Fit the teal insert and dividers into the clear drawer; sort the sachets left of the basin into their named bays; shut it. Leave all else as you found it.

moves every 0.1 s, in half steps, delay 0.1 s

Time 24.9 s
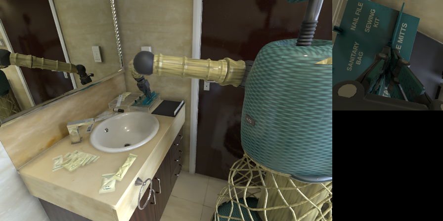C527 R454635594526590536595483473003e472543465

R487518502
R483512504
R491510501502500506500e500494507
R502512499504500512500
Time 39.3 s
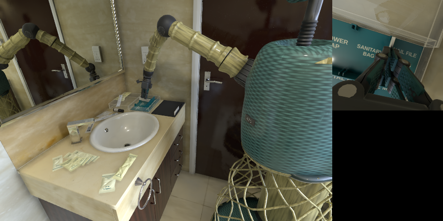C527 R442642609476597507528500596003e498505526

R501494502
R498494501
R497496502
R498500501
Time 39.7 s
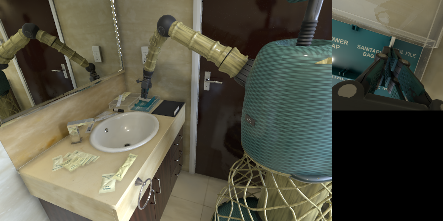C527 R442641609475597507528500596003e498505526

R501502502
R503504500
R503506500
R503508500
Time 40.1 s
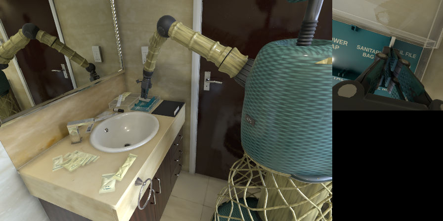C527 R442642609476597507528500596003e498505526

R500498500
hold
hold
hold
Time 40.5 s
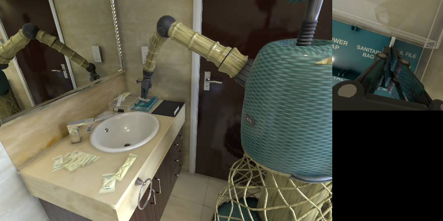C527 R441642609476597507528500596003e498505526

hold
R503498500500500500500
R503500500500500500512
hold
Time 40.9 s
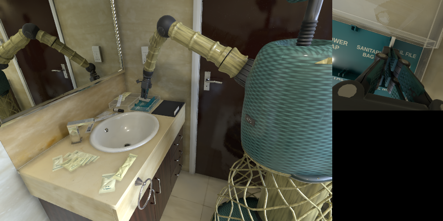C527 R442642609476597507528500596004e498505526

hold
hold
R499500498
R499508498
R499516498
